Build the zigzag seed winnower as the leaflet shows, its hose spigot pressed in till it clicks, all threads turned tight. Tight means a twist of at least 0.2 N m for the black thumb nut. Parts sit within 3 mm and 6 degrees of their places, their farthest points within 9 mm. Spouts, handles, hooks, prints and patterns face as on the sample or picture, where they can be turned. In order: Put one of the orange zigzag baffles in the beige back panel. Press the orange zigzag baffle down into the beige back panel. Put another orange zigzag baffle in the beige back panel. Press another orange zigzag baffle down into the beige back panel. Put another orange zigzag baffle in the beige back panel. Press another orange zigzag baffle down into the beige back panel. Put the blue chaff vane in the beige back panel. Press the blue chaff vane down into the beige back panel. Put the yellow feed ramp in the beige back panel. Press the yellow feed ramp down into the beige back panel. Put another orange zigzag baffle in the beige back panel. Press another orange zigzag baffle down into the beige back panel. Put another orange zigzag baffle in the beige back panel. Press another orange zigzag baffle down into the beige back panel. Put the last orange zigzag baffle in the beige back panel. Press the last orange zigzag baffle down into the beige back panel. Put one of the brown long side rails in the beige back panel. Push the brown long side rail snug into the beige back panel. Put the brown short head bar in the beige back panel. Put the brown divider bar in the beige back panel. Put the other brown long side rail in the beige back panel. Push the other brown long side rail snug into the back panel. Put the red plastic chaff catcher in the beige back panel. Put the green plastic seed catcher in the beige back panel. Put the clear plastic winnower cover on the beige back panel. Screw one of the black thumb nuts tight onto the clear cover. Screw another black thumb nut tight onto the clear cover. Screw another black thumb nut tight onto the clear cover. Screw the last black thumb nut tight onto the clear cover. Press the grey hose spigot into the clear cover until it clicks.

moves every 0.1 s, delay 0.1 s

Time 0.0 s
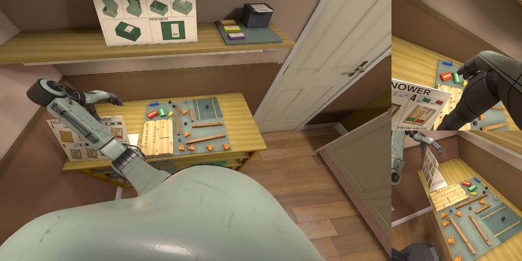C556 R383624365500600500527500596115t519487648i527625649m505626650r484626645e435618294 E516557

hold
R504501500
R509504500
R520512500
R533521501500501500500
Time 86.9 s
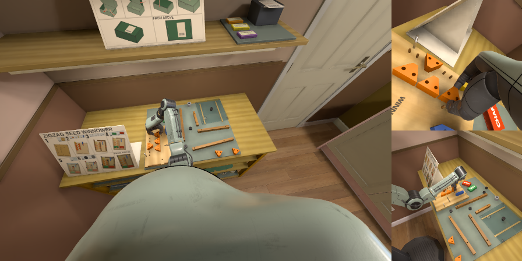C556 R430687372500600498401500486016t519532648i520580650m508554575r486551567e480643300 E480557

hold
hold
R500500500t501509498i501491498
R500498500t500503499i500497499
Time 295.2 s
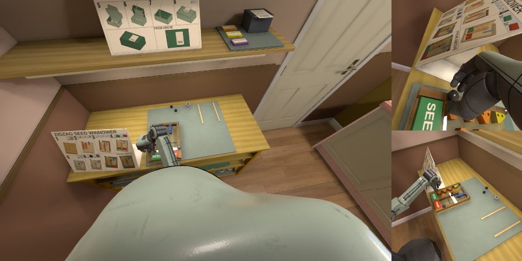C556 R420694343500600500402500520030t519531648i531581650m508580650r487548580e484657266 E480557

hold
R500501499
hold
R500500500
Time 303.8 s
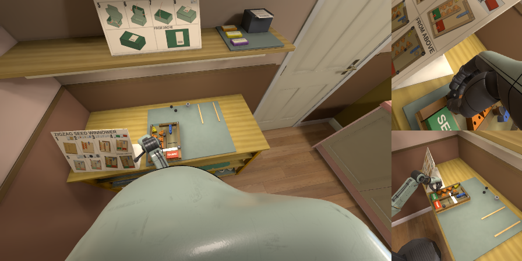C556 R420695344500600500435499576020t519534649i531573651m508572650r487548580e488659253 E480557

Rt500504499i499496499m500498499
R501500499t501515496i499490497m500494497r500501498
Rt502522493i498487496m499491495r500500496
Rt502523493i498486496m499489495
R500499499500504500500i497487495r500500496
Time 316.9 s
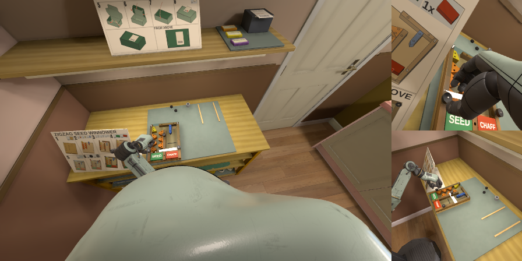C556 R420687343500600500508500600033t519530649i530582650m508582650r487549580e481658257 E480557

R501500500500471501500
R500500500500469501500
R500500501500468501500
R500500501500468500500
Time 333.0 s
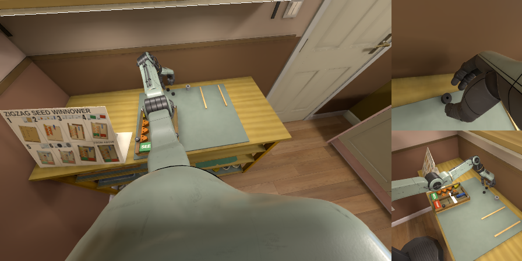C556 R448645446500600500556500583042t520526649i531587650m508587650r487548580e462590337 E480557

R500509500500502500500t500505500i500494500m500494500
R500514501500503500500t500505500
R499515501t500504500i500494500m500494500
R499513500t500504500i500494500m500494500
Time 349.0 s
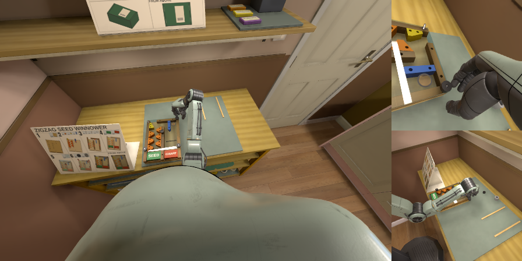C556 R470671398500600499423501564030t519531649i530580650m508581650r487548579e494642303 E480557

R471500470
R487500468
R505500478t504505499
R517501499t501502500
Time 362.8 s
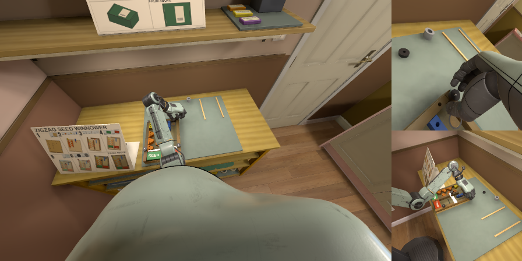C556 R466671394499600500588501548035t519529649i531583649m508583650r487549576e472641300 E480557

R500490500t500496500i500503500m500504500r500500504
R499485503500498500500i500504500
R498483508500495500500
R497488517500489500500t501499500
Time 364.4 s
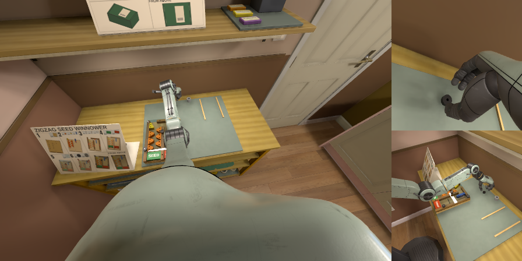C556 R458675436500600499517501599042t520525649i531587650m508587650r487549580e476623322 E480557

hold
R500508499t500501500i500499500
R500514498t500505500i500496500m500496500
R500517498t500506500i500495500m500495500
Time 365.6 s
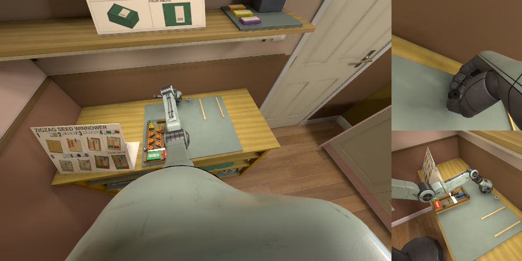C556 R458683435500600500518500598019t520535649i531574650m508574650r487549580e476624321 E480557

Rt500506498i500498499m500499499r500500499
Rt500511497i499496498m500497498r500500496
Rt501514496i499494498m500494497
Rr500500496
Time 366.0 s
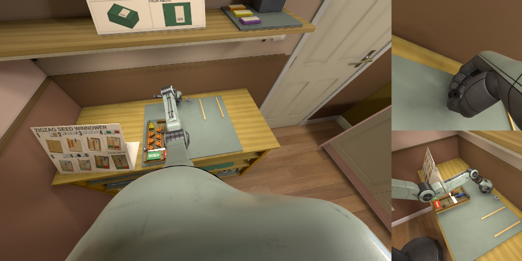C556 R458683435500600500518500598018t519537648i531573650m508574650r487549576e476624321 E480557

R500499500m499493498r500500497
Ri499493498r500500497
Rr500500497
Rr500501497
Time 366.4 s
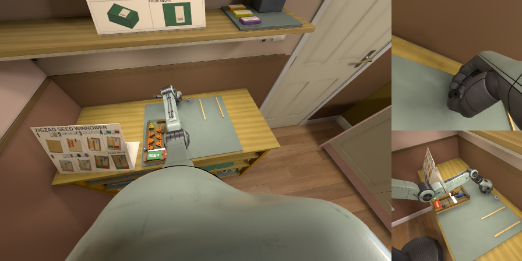C556 R458683435500600500518500598017t520537648i531573650m508574650r487549573e476624321 E480557

hold
R500496499i499494498m500494497r500501497
R500490499500499500500
R495481494500496500500
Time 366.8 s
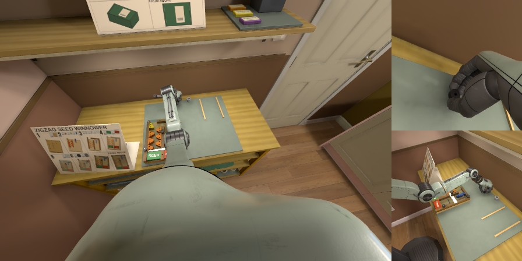C556 R458681435500600500518500598017t520537648i531573650m508573650r487550569e477624320 E480557

R488470486500491500500r500501498
R480465478500486500500
R473466470499480500500
R468472463499476500500
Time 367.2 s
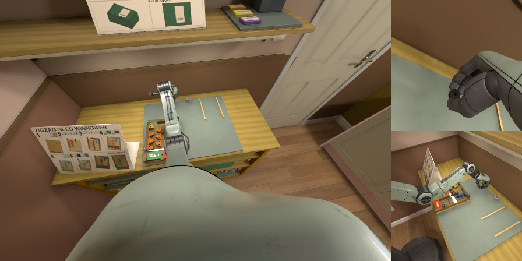C556 R450667426500600501497499600017t520537648i531573650m508574650r487551567e476630315 E480557

R463481459499473500500
R460490456499471500500
R459497454499470500500
R459500454499470501500
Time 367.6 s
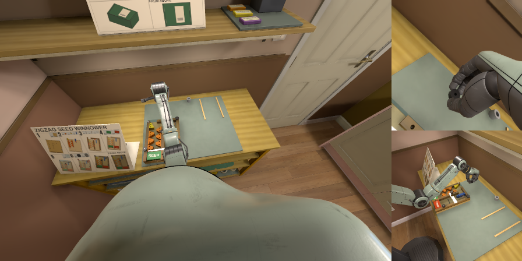C556 R433661407500600501456499590017t520537648i531573650m508574650r487551567e474637306 E480557

R461501456498471501500
R464501459498473500500
R471503468499478500500
R480505478499485501500
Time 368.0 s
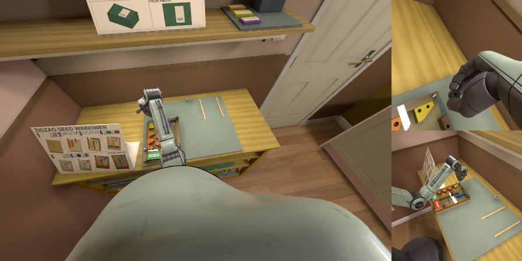C556 R418661390500600501425500566017t520537648i531573650m508574650r487551567e472640301 E480557

R490509489499492501500
R497511496
R499507499
hold
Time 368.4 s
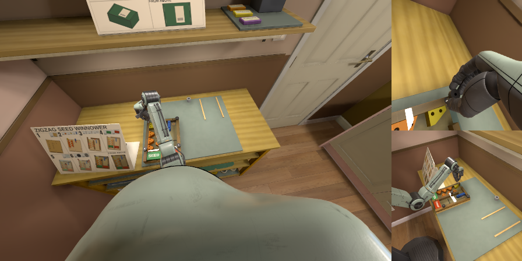C556 R415665387500600500421500561017t520537648i531573650m508574650r487551567e472641299 E480557

hold
hold
R501500500500497500500
R501500500500492500500
R501500501500486500500
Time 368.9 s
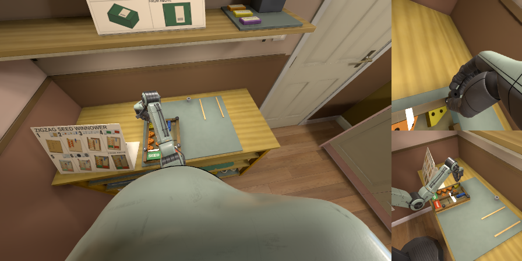C556 R416665387499600500419500558017t520537648i531573650m508574650r487551567e472641300 E480557

R501500500500480500500
R502500500500477501500
R502500500500477501500
R501500500500483500500
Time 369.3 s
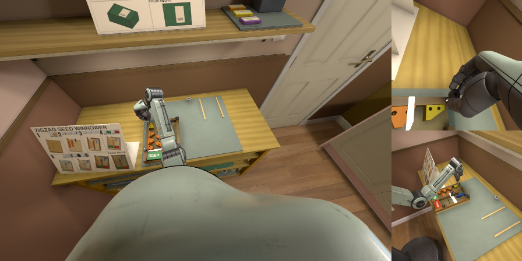C556 R416665387499600500405499531017t520537648i531573650m508574650r487551567e473636307 E480557

R501501500500490500500
hold
R500500500
R500500500500500500500
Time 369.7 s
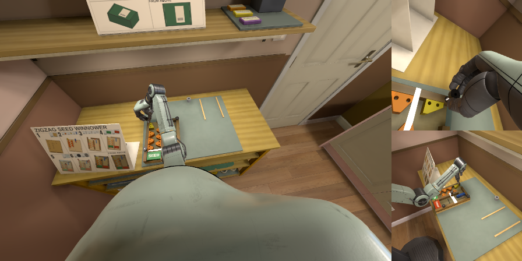C556 R416665387499600500402499518017t520537648i531573650m508574650r487551567e473634309 E480557

hold
hold
R499502500
R499504500
R500505500
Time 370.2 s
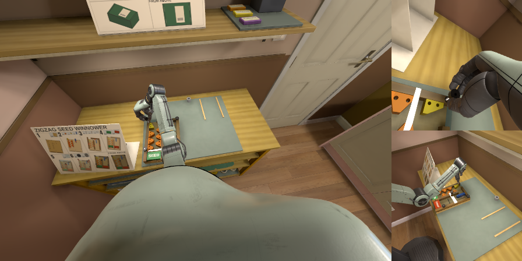C556 R416666387499600500402499518017t520537648i531573650m508574650r487551567e473635309 E480557

R500505500
R500506500
R500506500
R500506500
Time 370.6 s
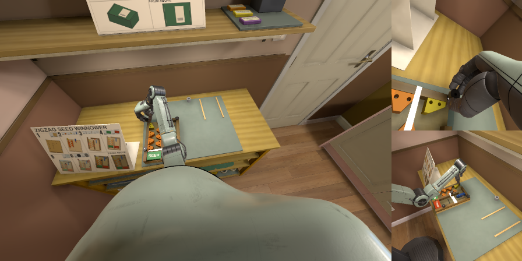C556 R416669387499600500402499518017t520537648i531573650m508574650r487551567e473635308 E480557

R500505500
R500504500t503512497r500501500
R500503500500502501500
R500502500500514501500
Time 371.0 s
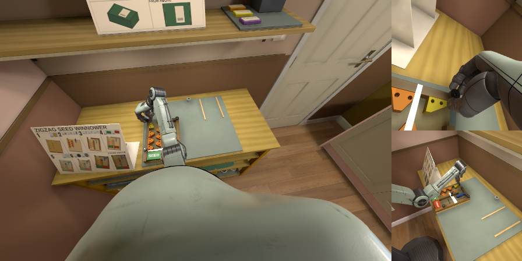C556 R416671388498600500402498519017t520537649i531573650m508573649r487552567e473636308 E480557

R500501500500527500500
R500501500500533499500
R499502500500535500500
R499501500501535500500
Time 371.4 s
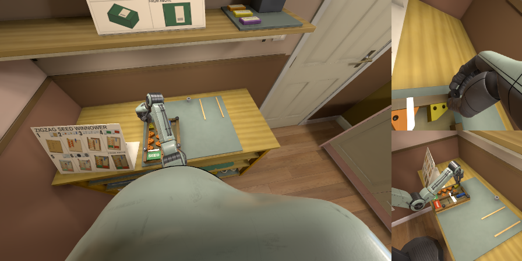C556 R416671388499600500420499560017t521537649i531572650m508573649r487552567e473643298 E480557

R500501500501533500500
R500501500501520500500
R500501500501507500500t501513497
Rt501511497i499495499m500495498
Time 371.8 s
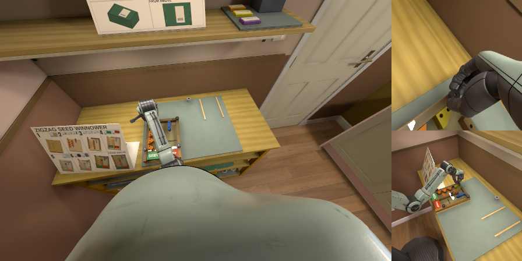C556 R416671388499600502443498582017t520537649i531573650m508573649r487552567e472646292 E480557

Rt501512497
R500501500499500499500t501510498i499496499m500496499
R500500501t500503499i500498499m500498499
R503499502498499499500t500499500i500500499m499500500
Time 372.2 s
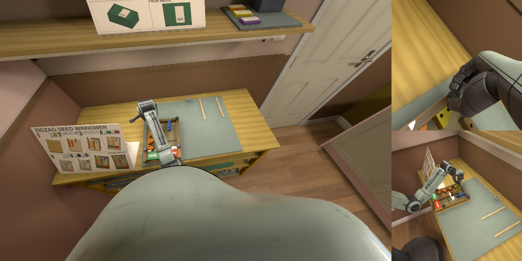C556 R416670388499600501443499582018t520536649i531573650m508574650r487552567e471645293 E480557

R514499506499494499500i500501500m500501500
R522499511500488500500t500499500
R511499514500489500500t500498500i499498499m500502500
R492499511499492500500t500496500i499498499m500503500
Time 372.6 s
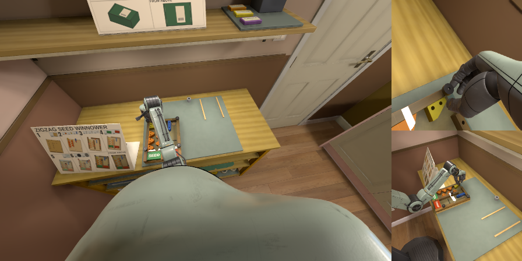C556 R421670391500600500433500574021t520535649i531576650m508575650r487552567e473643297 E480557

R474499493500494500500t500496500i500503499m500505500r500499503
R468500474500495500500i500505500r500499506
R484500469500495500500t502500500m500503500r500499506
R504499478501495500500t503504499r500499507
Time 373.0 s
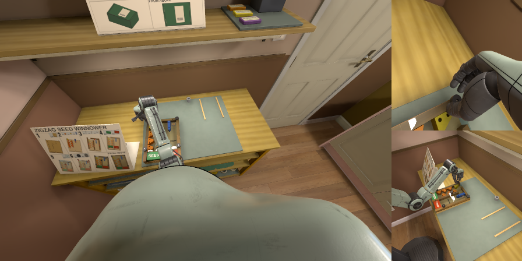C556 R412670384501600500427501568031t520530649i531580650m508580650r487551573e471644295 E480557

R518500498500495501500t500502500r500499506
R521500516499495501500r500498505
R522501525499495500500
R519501525500495500500
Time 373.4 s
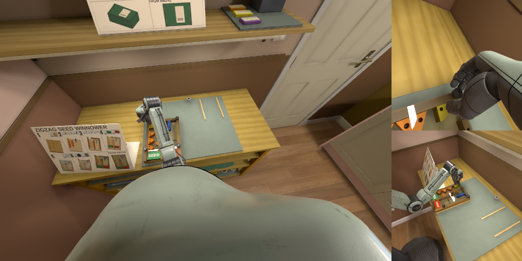C556 R419670387500600499421500561031t520532649i532583650m508582650r487548579e474643297 E480557

R504500521500496500500r500500501
R487499511500495500500i499496500
R475499488501495499500
R474500468501495499500
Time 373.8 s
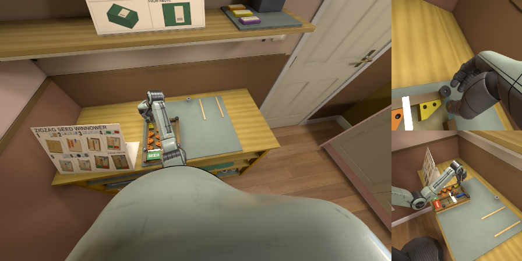C556 R415670390500600500417500555031t518531649i531580650m508581650r487548580e472640301 E480557

R491500467500495500500t502501500
R509500479500495501500
R518500502500495501500
R518500521499495500500
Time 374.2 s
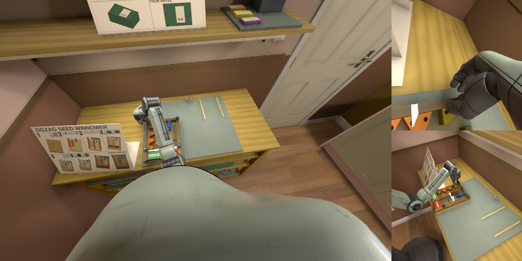C556 R416670383500600501412499548031t520531649i531580650m508583650r487548580e474643297 E480557

R517501529499495499500
R514501529499495500500
R500500521500496500500
R485499508501496500500i499496499
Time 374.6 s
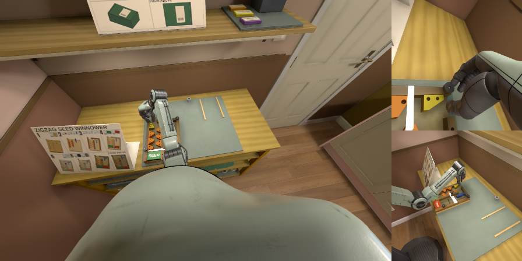C556 R419671393500600499409501541030t520532649i531581650m508581650r487548580e474637307 E480557

R478499483501495500500i500499499
R481500464500495500500
R498500466500495500500i500501500
R513499481500495500500
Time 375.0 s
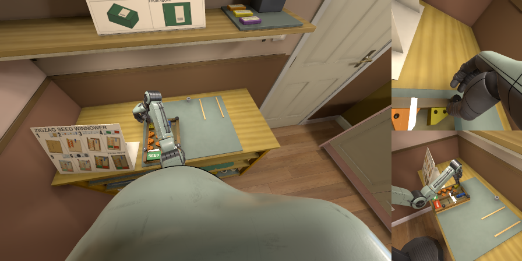C556 R413670383500600500406500534031t519531649i531580650m508581650r487548580e473640301 E480557

R517500505500495500500
R514501524499495500500
R511501532499495500500
R508501531500495500500
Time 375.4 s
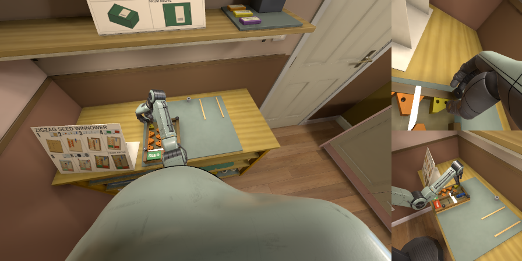C556 R419671388500600499403500526032t520532649i531583650m508582650r487548580e474636307 E480557

R496499520501495500500
R484499504500495500500i499496500
R482499479500495500500i500499500
R489500461501495500500
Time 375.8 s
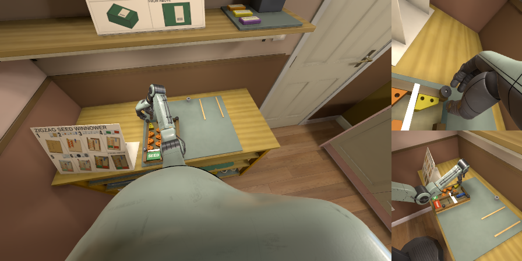C556 R414670390500600499402500518031t518530649i530580650m508581650r487548580e471633310 E480557

R505500467500495500500
R516500484500495500500
R516500508499495500500
R509501525499495500500
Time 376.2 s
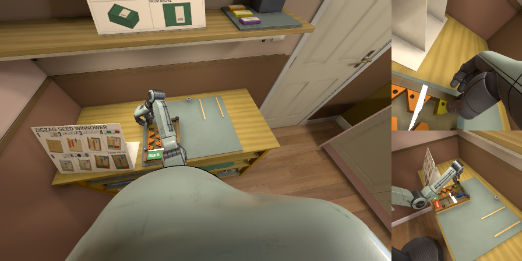C556 R418670383500600500401500510031t520531649i531580650m508582650r487548580e474637307 E480557

R504500534500495500500
R501501531500496500500
R492499518500496500500
R484499501500495500500i499497499
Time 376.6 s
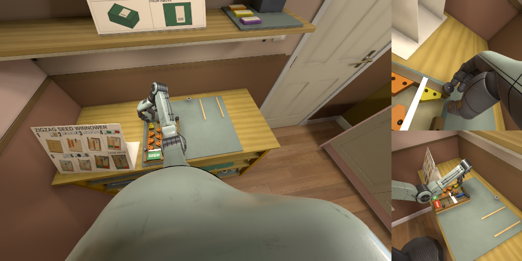C556 R417671393500600499400500503030t520532649i531581650m508581650r487548580e472627317 E480557

R486499479501495500500i500499500
R495500463501496500500
R508501467500496500500
R519501483500495500500
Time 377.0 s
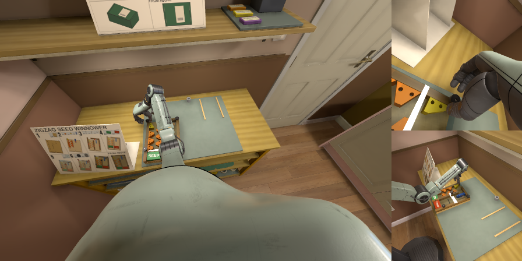C556 R415671382500600500400500496031t519530649i531580650m508581650r487548580e472634310 E480557

R517500505499495500500
R506501522499495500500
R499500531500495499500
R497500533500495499500
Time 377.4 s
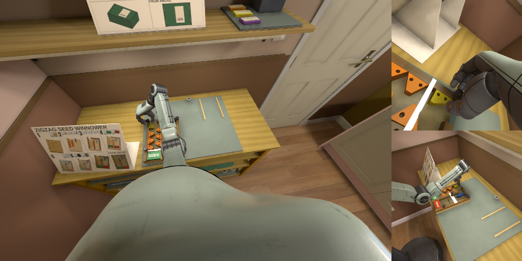C556 R418671389500600500401500487031t520532649i531581650m508583650r487548580e472627317 E480557

R492499522500495500500
R485499505500496500500
R486500486501496500500
R497499472501496500500
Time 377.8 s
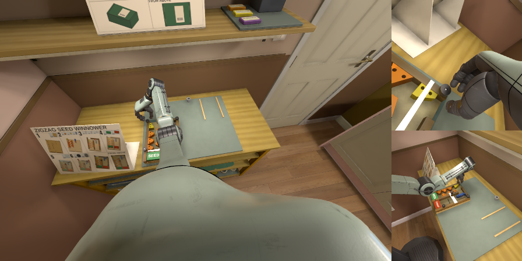C556 R413671391500600499402500480030t520532649i531580650m508581650r487548580e468621321 E480557

R506500465500496500500
R515501475500496500500
R521500492500495500500t503504499
R514500511499495500500
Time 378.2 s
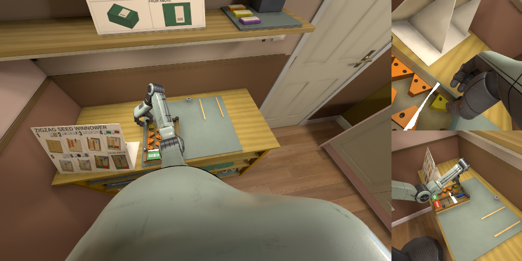C556 R419670382500600501404501474030t520532649i531580650m508581650r487548580e472630314 E480557

R500501524499495500500
R493500528500496500500t499500500m500499500
R493500525500497500500m499495499
R493499521500497500500
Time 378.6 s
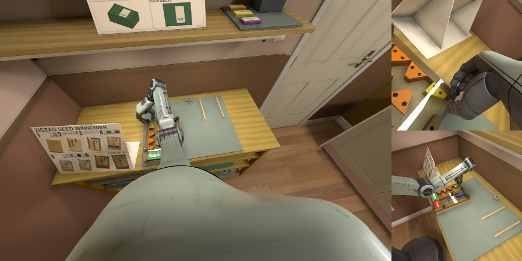C556 R417671391500600499406500467031t519532648i532584651m508581650r487548580e470617324 E480557

R488499509501496500500m500499500
R483499495501495500500i499495499
R491500483501496500500i499499499m500501500
R504499476501497500500
